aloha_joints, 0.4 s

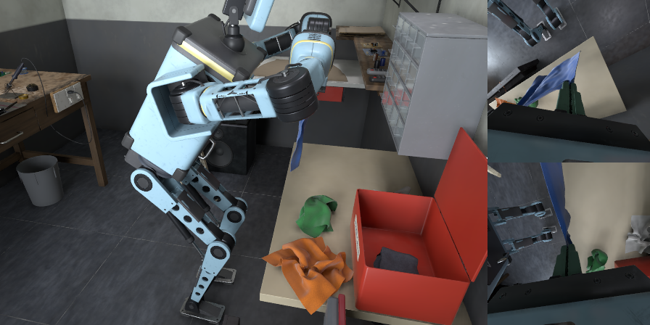R joints 138 29 -81 117 -66 91 1, 378 -60 269, -6 12 -99, 100 0 -6, 2. L joints 138 44 -80 123 116 -95 38, 380 145 271, -5 -11 -99, 70 70 -11, 2. Torso joints 338. Base. Camera 430 -1146 672, -19 85 -49, 97 22 0
[2.417, 0.765, -1.402, 2.153, 2.019, -1.654, 0.666, 0.02, 2.413, 0.508, -1.413, 2.047, -1.147, 1.593, 0.023, 0.02, 0.338, 0.000, 0.000, 0.000]

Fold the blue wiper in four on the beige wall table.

[2.422, 0.763, -1.397, 2.150, 2.033, -1.663, 0.670, 0.01, 2.418, 0.503, -1.407, 2.038, -1.123, 1.606, 0.025, 0.00, 0.338, 0.000, 0.000, 0.000]
